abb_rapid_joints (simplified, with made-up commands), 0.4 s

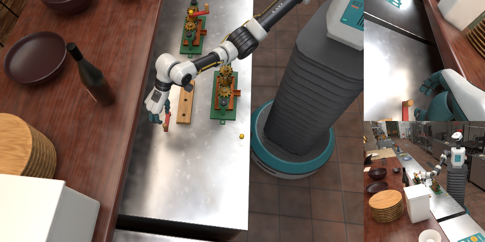R joints 48 21 61 22 -75 -12, 646 -406 120, -1 0 -100, 100 3 -1, 34, tips 15 22 124, 24 71 126, 6 71 125, -10 40 66, -22 39 60. Torso joints 410. Base. Camera 923 51 1078, -28 -35 -89, -63 77 -11
MoveAbsJ [48.5,20.8,61.2,22.2,-74.6,-11.7], v10, fine, tool0;
g_MoveTo 34.0;
Set_thumb [15.3,22.0,124.3];
Set_index [23.6,71.0,125.5];
Set_middle [5.9,71.0,125.2];
Set_ring [-9.8,40.4,66.0];
Set_little [-21.5,38.9,59.6];
Set_torso [410.3];
Set_base [0.0,0.0,0.0];

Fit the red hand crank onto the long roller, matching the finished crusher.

MoveAbsJ [48.8,19.9,52.2,23.1,-66.0,-15.9], v150, fine, tool0;
g_MoveTo 33.4;
Set_thumb [15.1,22.0,124.3];
Set_index [23.1,70.7,125.6];
Set_middle [5.8,70.9,125.2];
Set_ring [-9.8,40.4,66.1];
Set_little [-20.9,39.5,59.7];
Set_base [0.0,-0.1,0.0];
